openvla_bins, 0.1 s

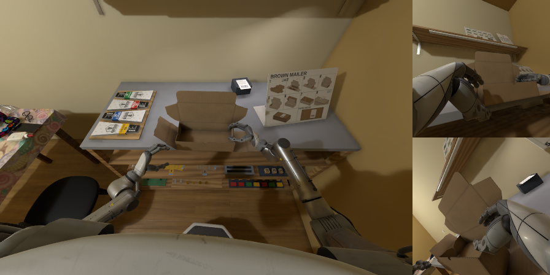R 127 -22 750, -99 4 13, 2 -92 39, 44, tips 15 26 133, 24 84 135, 6 87 135, -10 92 131. L -195 94 705, 75 -12 66, -2 98 19, 64, tips 12 -10 134, 25 -91 135, 7 -91 135, -11 -91 131. Base. Head 5 53. Camera 1491, 0 -61 -80

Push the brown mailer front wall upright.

128 128 128 128 128 128 136 128 126 128 128 128 128 128 129 128 128 128 128 123 127 130 125 134 115 159 128 128 128 128 128 128 128 128 128 128 128 128 128 128 128 128 128
